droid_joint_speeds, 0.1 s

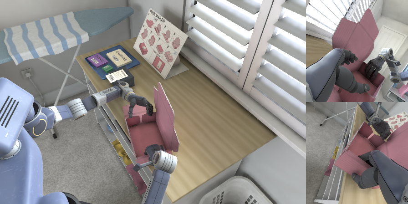R joints 30 44 -55 94 64 -83 -36, 470 -34 787, 2 7 -100, 25 97 7, 3, tips 18 42 121, 30 59 124, 5 60 124, -12 60 121, -27 61 109. L joints 35 56 -46 27 131 -103 -36, 537 195 851, -50 -85 -15, -77 52 -38, 78, tips 21 -3 125, 21 -96 125, 4 -96 125, -12 -98 121, -24 -98 105. Torso joints 443. Base. Camera 181 -528 1773, 36 59 -72, 85 -52 -1

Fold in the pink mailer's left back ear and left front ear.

[0.00, 0.00, 0.00, -0.01, 0.00, 0.00, 0.00, 1.00, 0.000, 0.000, 0.000, 0.000, 0.000, 0.000, 0.000, 0.000, 0.000, 0.000, 0.000, 0.000, 0.000, 0.000, 0.000, -0.01, 0.01, 0.00, -0.02, 0.00, 0.00, -0.01, 0.14, 0.000, 0.000, 0.000, 0.000, 0.000, 0.000, 0.000, 0.000, 0.000, 0.000, 0.000, 0.000, 0.000, 0.000, 0.000, 0.000, 0.000, 0.000, 0.00]
